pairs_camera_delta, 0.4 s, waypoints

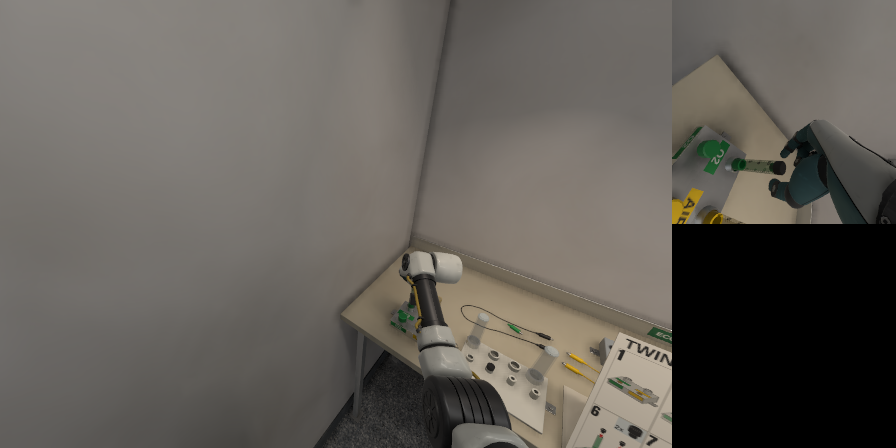R 259 199 812, 37 61 70, -65 -37 66, 20, tips 15 23 124, 15 71 126, 6 44 71, -10 40 62, -22 39 56. Base. Camera 719, 0 -87 -49

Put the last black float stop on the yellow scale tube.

position x=+0 y=-3 z=-1 grip=-1 thumb thumb_x=+0 thumb_y=+0 thumb_z=+0 index index_x=+0 index_y=+0 index_z=+0 middle middle_x=+0 middle_y=-1 middle_z=+4 ring ring_x=+0 ring_y=+0 ring_z=+3 little little_x=+1 little_y=+0 little_z=+4 | base forward=+0 left=+0 turn_left=+0.0
